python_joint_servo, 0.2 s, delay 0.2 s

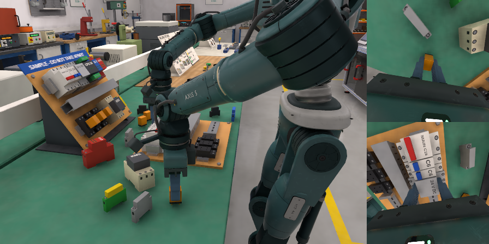R joints 71 4 -100 76 74 -75 -14, 430 40 72, 0 0 -100, 100 -1 0, 45. L joints 34 74 -73 114 60 -63 62, 308 347 34, 0 0 -100, 30 -95 0, 20. Torso joints 493. Base. Camera 171 865 420, 21 -91 -37, -98 -22 0
right.servo_j([1.238, 0.077, -1.748, 1.329, 1.288, -1.307, -0.243])
right.gripper.move(0.045)
left.servo_j([0.598, 1.293, -1.275, 1.992, 1.045, -1.106, 1.088])
left.gripper.move(0.020)
torso.move(0.493)
base.move(0.000, 0.000, 0.000)

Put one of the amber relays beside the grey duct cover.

right.servo_j([1.239, 0.081, -1.747, 1.343, 1.282, -1.307, -0.232])
right.gripper.move(0.035)
left.servo_j([0.618, 1.331, -1.253, 2.045, 1.076, -1.140, 1.090])
left.gripper.move(0.011)
